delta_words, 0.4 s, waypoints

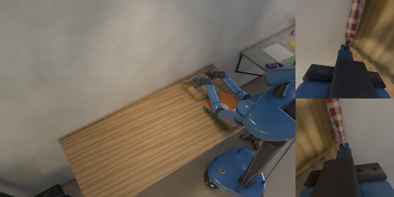R 533 1798 1815, -48 55 68, -31 -84 46, 3. L 401 1800 1732, -44 55 71, 31 84 -46, 3. Base. Camera 2741, -2 77 64, 100 3 0

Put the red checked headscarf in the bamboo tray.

R right 36 down 67 near 59 tipnear 18 tipright 11 close 2 L right 37 down 67 near 58 tipnear 18 tipright 11 close 2 B500500500
